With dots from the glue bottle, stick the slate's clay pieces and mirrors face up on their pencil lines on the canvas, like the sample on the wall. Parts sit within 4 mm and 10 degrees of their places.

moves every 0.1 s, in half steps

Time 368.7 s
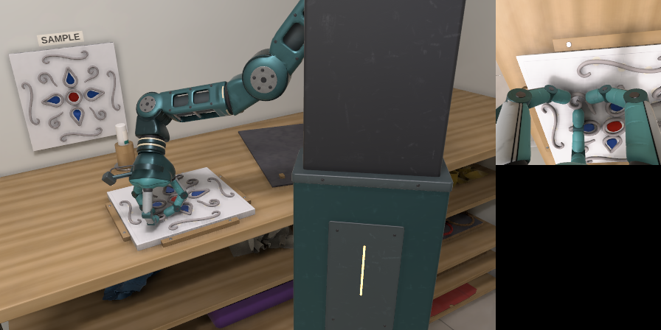C523 R445623474499600500509500600026t500478636i518511637m482511637e509545479

hold
R500502500
R503504499500502500500
R503506499
R500506500
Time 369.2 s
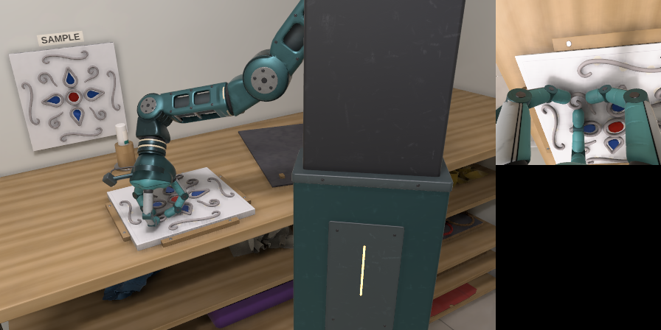C523 R446624474500600500510500599026t500478636i518511637m482511637e509545479

R500504500
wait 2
R500500500
hold
R500498500
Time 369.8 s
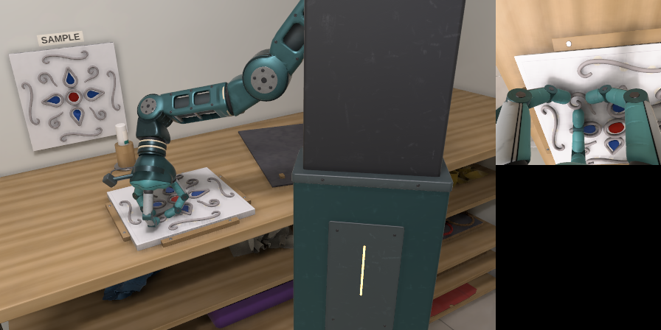C523 R446624474499600500510500599026t500478636i518511637m482511637e509545479

hold
hold
Rt500501499i496498498m504498498
Ri499499499m501499499
Rt500499500i501500500m499500500
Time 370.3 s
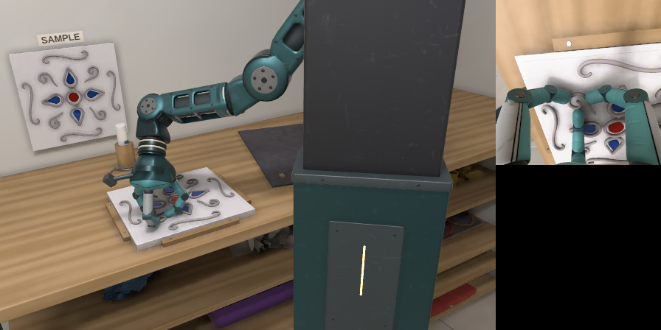C523 R446624474499600500510500599027t500478636i519511637m481511637e509545479

Rt500498500i501501500m499501500
Rt500497500i502501500m498501500
Rt500496500i505503500m495503500
Rt500496501
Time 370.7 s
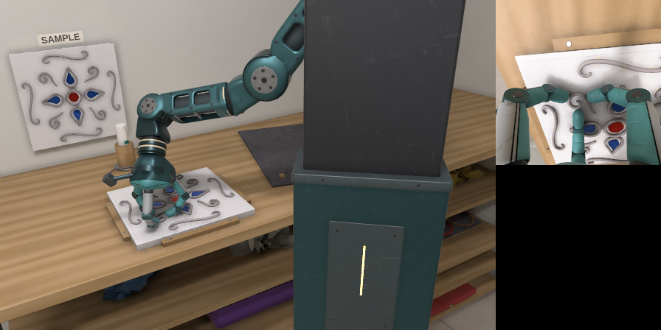C523 R446624474499600500510500599034t500474636i522512637m478512637e509545479

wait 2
Rt500499500
hold
Rm500500499
R500498500
R500488500
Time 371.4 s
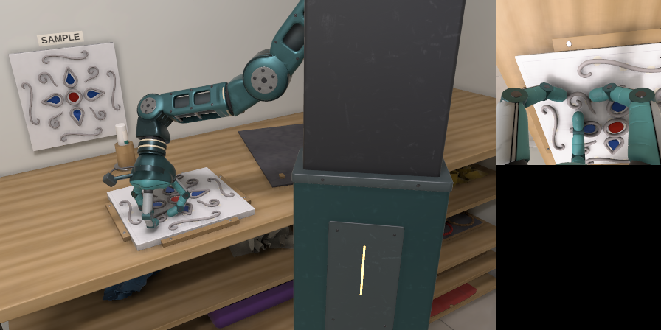C523 R446623474499600500510500599039t500472637i524514637m476514636e509545479

R500478500
R500482500
hold
hold
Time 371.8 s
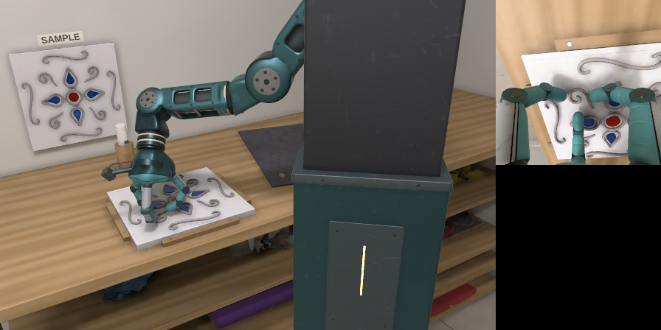C523 R446620474499600500510500599039t500472637i524514637m476514636e510546479

hold
R505498510500508500500t500496500i504502500m496502501
R512492521500518500500
R521484538501536498500m497502500
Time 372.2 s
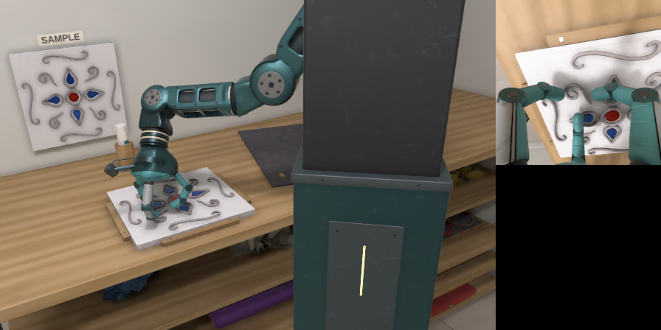C523 R447619477500600500520500598046t500468637i527515637m473515637e513548479

R530476556501552498500
R539462574500568500500
R544450584500580500500
R539450576500572500500
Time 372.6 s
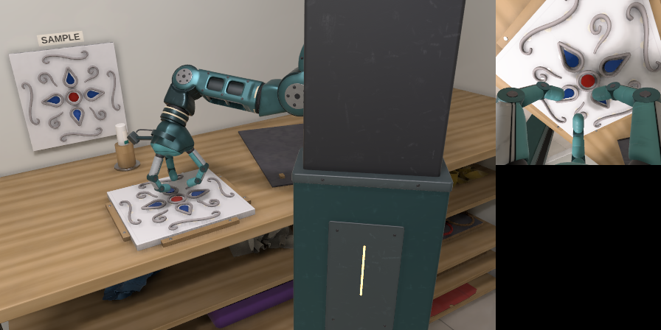C523 R456610493500600500566500575047t500468637i528516637m473516636e527555481

R530456556500554500500
R520468536500536500500
R512480523501522498500
R503490509503510499500
